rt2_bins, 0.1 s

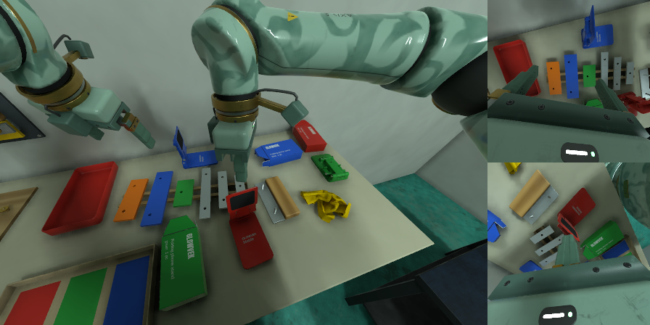R 418 7 996, -13 -5 -99, -98 16 12, 0. L 493 265 1028, 37 2 -93, -14 -99 -8, 110. Base. Camera 209 1 1238, 71 1 -71, 1 -100 0

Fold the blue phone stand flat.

0 127 128 120 128 128 128 254 128 128 128 128 128 128 0 128 128 128
